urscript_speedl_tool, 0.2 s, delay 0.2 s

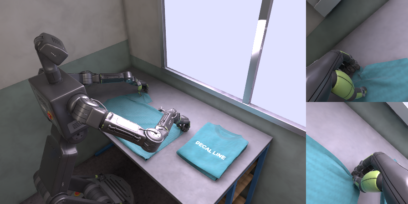R 102 1044 1085, -1 100 1, 74 0 68, 0, tips 17 50 121, 22 60 127, 3 54 126, -13 49 122, -28 51 109. L -153 1037 1508, 3 100 2, -73 4 -68, 44, tips 15 -17 125, 21 -76 126, 4 -77 125, -12 -77 122, -28 -79 109. Base. Camera 1061, -5 60 80, 100 7 0

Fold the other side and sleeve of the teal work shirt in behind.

speedl(in_tool([0.000, 0.000, 0.000, 0.00, 0.00, 0.00]), a=5) # right
rq_move(255) # right
set_thumb([0.000, 0.000, 0.000]) # right
set_index([0.000, 0.000, 0.000]) # right
set_middle([0.000, 0.000, 0.000]) # right
set_ring([0.000, 0.000, 0.000]) # right
set_little([0.000, 0.000, 0.000]) # right
speedl(in_tool([0.003, 0.001, 0.011, 0.00, 0.00, 0.00]), a=5) # left
rq_move(137) # left
set_thumb([0.000, 0.000, 0.000]) # left
set_index([0.000, 0.000, 0.000]) # left
set_middle([0.000, 0.000, 0.000]) # left
set_ring([0.000, 0.000, 0.000]) # left
set_little([0.000, 0.000, 0.000]) # left
set_base([0.000, 0.000, 0.00])
